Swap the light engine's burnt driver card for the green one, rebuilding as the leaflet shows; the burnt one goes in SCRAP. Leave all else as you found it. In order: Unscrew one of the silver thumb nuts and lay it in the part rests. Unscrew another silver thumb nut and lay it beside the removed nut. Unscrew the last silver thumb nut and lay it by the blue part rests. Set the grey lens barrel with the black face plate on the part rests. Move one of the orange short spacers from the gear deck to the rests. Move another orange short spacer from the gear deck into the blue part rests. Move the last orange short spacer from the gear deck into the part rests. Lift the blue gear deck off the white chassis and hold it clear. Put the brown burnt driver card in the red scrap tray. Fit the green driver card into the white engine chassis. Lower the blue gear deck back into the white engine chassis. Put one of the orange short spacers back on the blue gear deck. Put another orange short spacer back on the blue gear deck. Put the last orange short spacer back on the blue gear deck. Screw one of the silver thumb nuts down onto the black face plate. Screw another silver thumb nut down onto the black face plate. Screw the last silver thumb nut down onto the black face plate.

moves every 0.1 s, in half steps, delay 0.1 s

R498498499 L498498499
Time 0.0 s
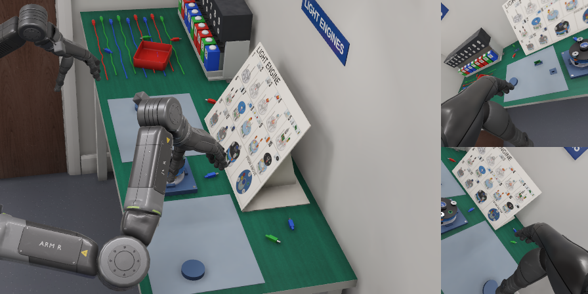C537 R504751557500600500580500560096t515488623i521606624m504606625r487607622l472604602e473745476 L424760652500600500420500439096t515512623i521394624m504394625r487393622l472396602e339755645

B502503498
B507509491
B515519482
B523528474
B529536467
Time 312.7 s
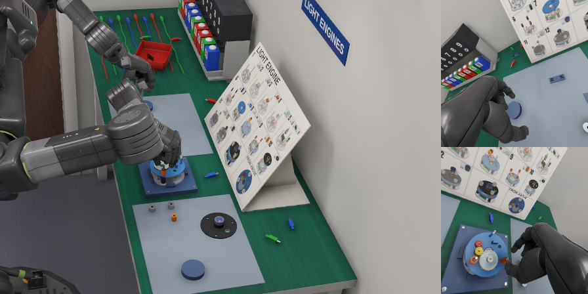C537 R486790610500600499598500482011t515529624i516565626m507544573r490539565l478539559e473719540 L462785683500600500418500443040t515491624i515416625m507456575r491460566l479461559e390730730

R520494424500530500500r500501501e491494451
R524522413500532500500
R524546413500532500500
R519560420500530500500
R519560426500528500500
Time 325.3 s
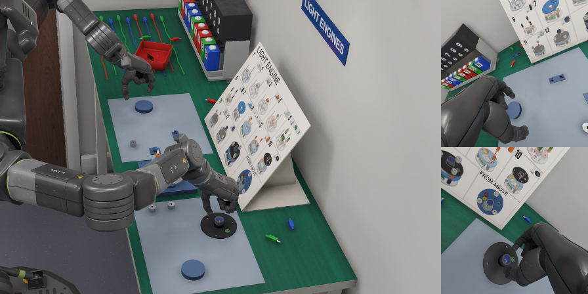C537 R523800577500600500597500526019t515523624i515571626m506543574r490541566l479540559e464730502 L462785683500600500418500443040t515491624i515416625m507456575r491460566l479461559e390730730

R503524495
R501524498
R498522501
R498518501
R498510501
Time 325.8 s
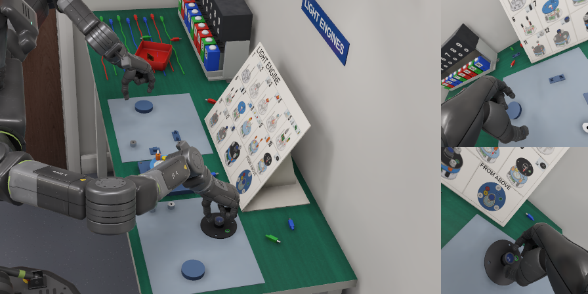C537 R523806576500600500597500526019t515523624i515571626m506543574r490541566l479540559e465733502 L462785683500600500418500443040t515491624i515416625m507456575r491460566l479461559e390730730

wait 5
R499496498
hold
hold
hold
Rt500502500i500496500
Rt500505500i500494500
Ri500494500
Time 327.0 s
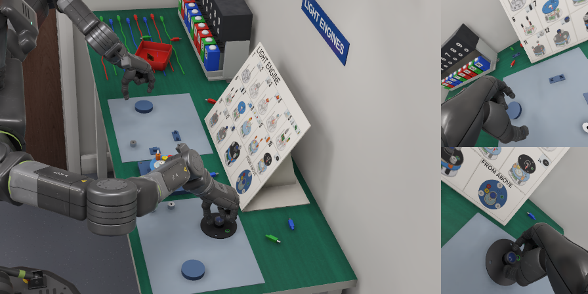C537 R523807576500600500597500526018t515523624i515570626m506543574r490541566l479540559e465734502 L462785683500600500418500443040t515491624i515416625m507456575r491460566l479461559e390730730

Rt500504500i500494500
Rt500504500i501494500
Rt500499500i500498500
Rt500504499i501495498m500500499r500500499
Rt500508498i501491497m500500497r500500497l500500498
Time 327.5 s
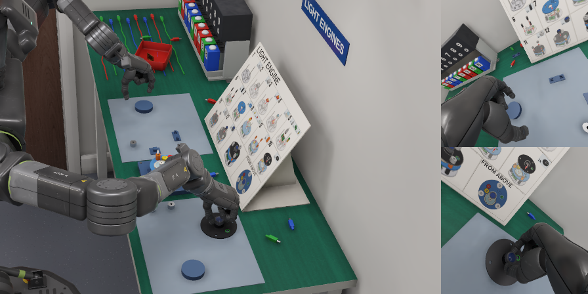C537 R523807576500600500597500526011t515527625i515564626m506544574r490541566l479540559e465734502 L462785683500600500418500443040t515491624i515416625m507456575r491460566l479461559e390730730

R498496499t501512497i502489496
R498488499m500500497r500500497l501500497
R496476501t501512497m500500497r500500497
R489460513i501490497m500500497l501500498e500480506
R476448527500502500500m500500497r500500497l500500498e500470516
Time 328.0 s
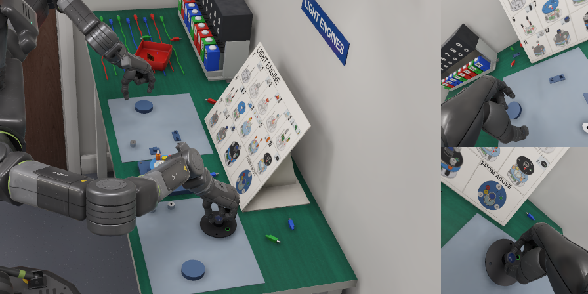C537 R523805576500600500597500526010t515528624i516562625m507544570r490541562l479540556e465733502 L462785683500600500418500443040t515491624i515416625m507456575r491460566l479461559e390730730

R459442549e503460526
R447444562500502500500t502512497m500500497r500500497l500500498
R442446568500502500500
R443444570m500500497r500501498l500501498
R439450573500502500500
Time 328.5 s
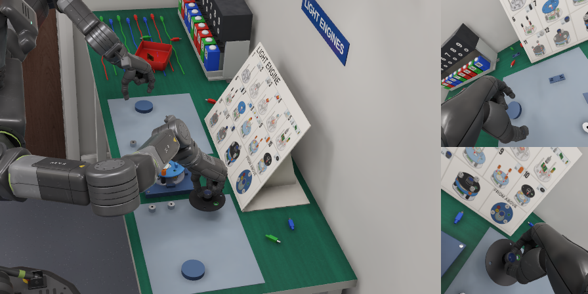C537 R514793588500600500597500524010t515528624i515562625m507544566r490540558l479540553e466725508 L462785683500600500418500443040t515491624i515416625m507456575r491460566l479461559e390730730

R438460575500502500500m500501497r499501498e512462565
R434474576500502500500e511464572
R433486579500502500500r499501499l500501499e511468578
R434496576e512478580
R439498573500502500500e509482578
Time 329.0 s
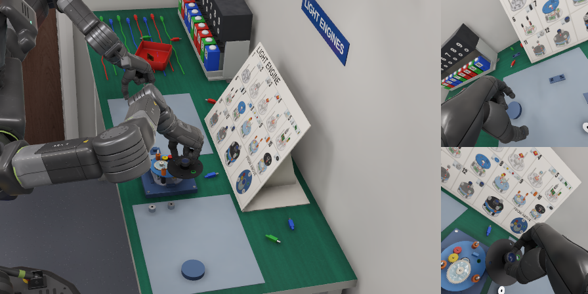C537 R498784607500600500598500522010t515528624i515562625m507545563r490541556l478541552e468716524 L462785683500600500418500443040t515491624i515416625m507456575r491460566l479461559e391730730

R453500556e506488565
R468506536
R484504517
R495500504502500501500
hold
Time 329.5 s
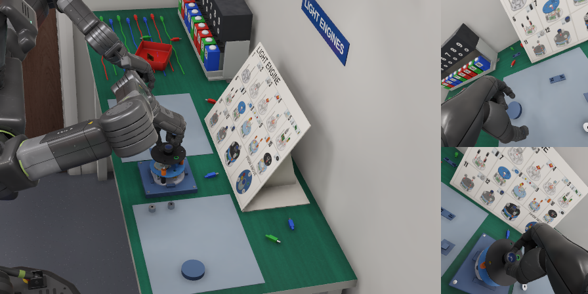C537 R488785620500600500598500521010t515528624i515562625m507545563r490542556l478542551e470713539 L462785683500600500418500443040t515491624i515416625m507456575r491460566l479461559e391730730

R499498496
hold
R499500496500502500500
R499504496498504501500
R499506496498506501500
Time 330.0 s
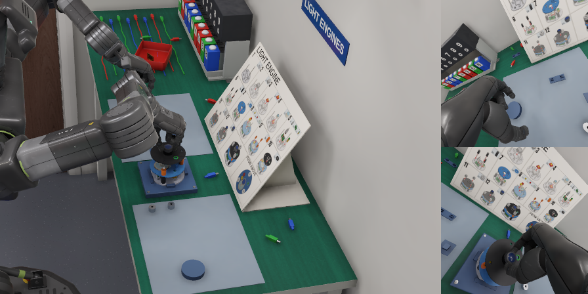C537 R488785620500600501598500520010t515528624i515562625m507545563r490542556l478542551e470714538 L462785683500600500418500443040t515491624i515416625m507456575r491460566l479461559e390730730

hold
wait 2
R499498498
R499502498500498500500
R499506498
R499508496
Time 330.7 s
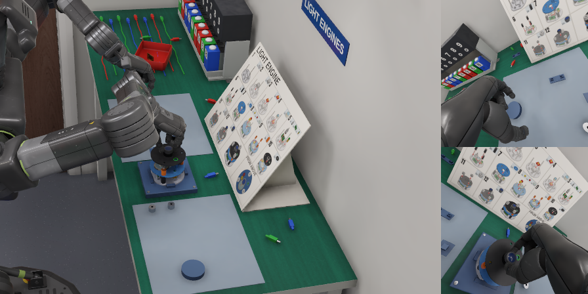C537 R488787620500600500598501519010t515528624i515562625m507545563r490542556l478542551e470714539 L462785683500600500418500443040t515491624i515416625m507456575r491460566l479461559e390730730

R499510496
R497510497
hold
R499500498
R499498498
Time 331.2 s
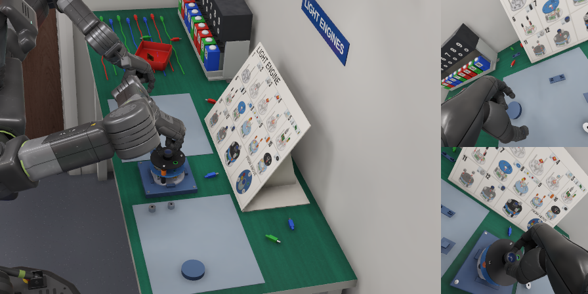C537 R488789620499600500598501519010t515528624i515562625m507545563r490542556l478542551e471715540 L462785683500600500418500443040t515491624i515416625m507456575r491460566l479461559e390730730

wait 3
R499502498
R499506498
R499510498
R497508497
R497506497
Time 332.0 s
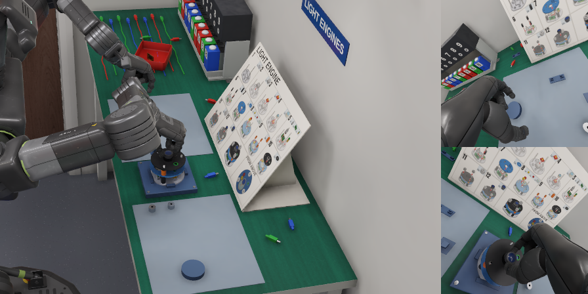C537 R488791620499600500598501519010t515528624i515562625m507545563r490542556l478542551e471716540 L462785683500600500418500443040t515491624i515416625m507456575r491460566l479461559e390730730

hold
hold
hold
Rt501506499i501495499 L503498489501506496500t500495500i500505500
Rt500499500i500499500 L506498476500514492500
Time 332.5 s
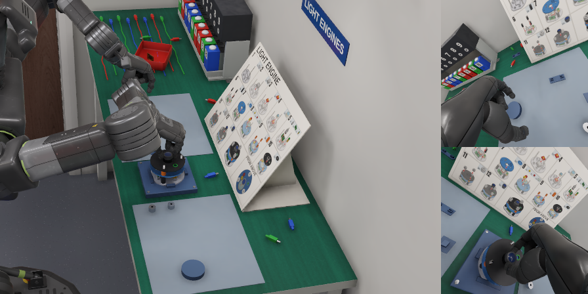C537 R488791620499600500598501519010t515528624i515562625m507545563r490542556l478542551e472717540 L462785683500600500418500443040t515491624i515416625m507456575r491460566l479461559e390730730

Ri500501500 L510500462501526487500t500495500i500505500
Rt500498500i500502500 L512502453502532483500t500496500i500504500
Rt500498500i500502500 L512502447501536481500t500500499i500502500e501508504
R499496498t500497500i500503500 L514502444499538480500t500495499i501506499m500500498r499499499l500500499e502506499
R499482498t500497500i500504500m500500501 L514502446499538482500t500501500i500501500m499500500r499500500l500500501e501510504
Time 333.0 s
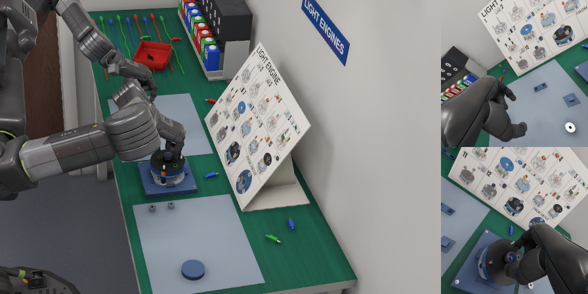C537 R488792620499600499598501519014t515526624i515565625m507545563r490542556l478542551e472717540 L465786673512599499407511465030t515485624i515423625m507456575r491460566l479461559e391732730

R498468494500502500500t500498500i500504500m500499505r500498503l500498504 L514502446501538481500t500495500i500505499m500500499r500500499l500500499e507516502
R501462475500508500500i500503500m500498507r500499506l500499503 L514502446500538479500t500500501i500498500m500500501r500500501l500500501e507518502
R505470449500514500500i500502500m500498508l501498506 L514504446499538480500
R510482423500516500500m499500506r500500503e484488436 L517502448499536482500
R512498408500518500500r500500502l501499504e484498428 L516504446499538482500
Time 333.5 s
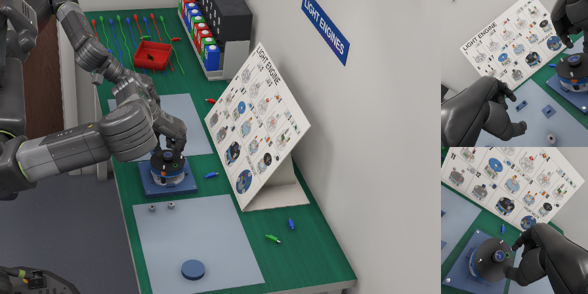C537 R489785614499600499599501513018t515523624i515570625m507543571r490541562l478539556e470714536 L470787660527596492404527496028t515483625i515424625m506456574r490460566l479461560e393735730

R512522408500520500500r500500502e489510430 L516504446500538479500
R509546419500520500500m500500502r500500502e498526447 L515504450500536479500
R507562434499520498500r500500502l500500501e505530465 L515502450499536480500
R505570449499518498500r500500502 L515504450499538482500
R503558466499512498500 L515504450499538482500
